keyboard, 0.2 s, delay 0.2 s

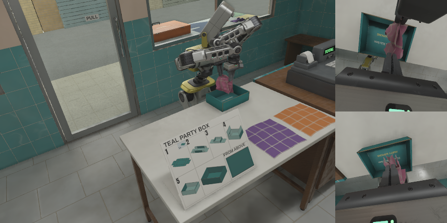R 335 693 1411, -6 99 11, -86 0 -51, 3. L 287 692 1495, 13 97 -22, -86 0 -51, 3. Base. Camera 1732, -6 54 84, 99 10 0

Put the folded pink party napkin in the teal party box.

R> a9 f13 s5 x2 L> a9 f13 s5 x1
